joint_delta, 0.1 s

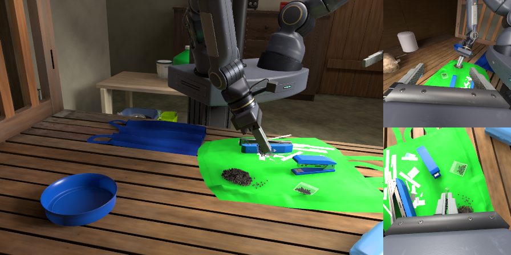R joints 27 48 -3 138 147 29 -42, 339 -192 83, 39 37 -84, 67 -74 -1, 3. L joints 18 42 2 99 52 75 35, 454 101 299, -6 -97 -24, -99 8 -7, 110. Torso joints 286. Camera 830 -762 427, -77 52 -38, 55 84 3

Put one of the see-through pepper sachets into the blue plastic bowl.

R519476497503494495517501
